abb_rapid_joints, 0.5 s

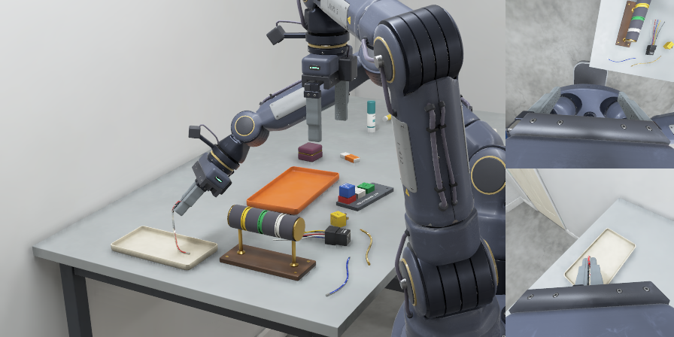R joints 13 53 21 74 -11 22 -40, 704 -126 959, 55 44 -71, 62 -79 0, 3. L joints -58 12 -10 86 -11 97 48, 308 29 1233, 0 0 -100, 0 -100 0, 110. Torso joints 537. Base. Camera -175 1271 1654, 42 -84 -35, -90 -44 -4
T_ROB_R: MoveAbsJ [13.3,52.6,21.4,73.7,-11.4,22.3,-40.3], vmax, fine, tool0;
T_ROB_R: g_MoveTo 2.6;
T_ROB_L: MoveAbsJ [-58.1,12.0,-10.4,86.1,-11.3,97.0,47.7], vmax, fine, tool0;
T_ROB_L: g_MoveTo 110.0;
Set_torso [536.6];
Set_base [0.0,0.0,0.0];

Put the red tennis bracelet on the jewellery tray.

T_ROB_R: MoveAbsJ [12.4,69.1,22.8,51.2,-12.3,28.7,-45.5], vmax, fine, tool0;
T_ROB_R: g_MoveTo 0.0;
Set_base [0.1,-0.2,0.0];
